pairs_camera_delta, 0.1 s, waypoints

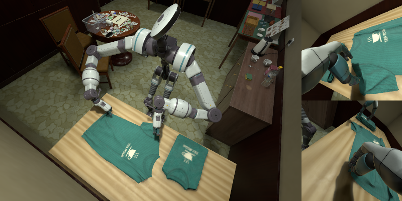R -405 111 1331, -6 56 83, 86 45 -24, 0, tips 13 56 150, 30 65 154, 5 74 156. L 38 229 1170, -4 58 82, -5 -82 58, 80, tips 21 -7 154, 30 -108 155, 6 -108 155. Base. Camera 2012, 5 -56 -83

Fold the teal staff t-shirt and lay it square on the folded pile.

R: position x=+0 y=+0 z=+0 rotation rx=-0.1 ry=+0.0 rz=+0.0 grip=+75 thumb thumb_x=+9 thumb_y=-48 thumb_z=+3 index index_x=-1 index_y=+44 index_z=+0 middle middle_x=+1 middle_y=+32 middle_z=-2 | L: position x=+2 y=+1 z=+9 rotation rx=-0.4 ry=-0.2 rz=+0.1 grip=+1 thumb thumb_x=+0 thumb_y=+0 thumb_z=+0 index index_x=+0 index_y=-1 index_z=+0 middle middle_x=+0 middle_y=+0 middle_z=+0 | base forward=+0 left=+0 turn_left=+0.0
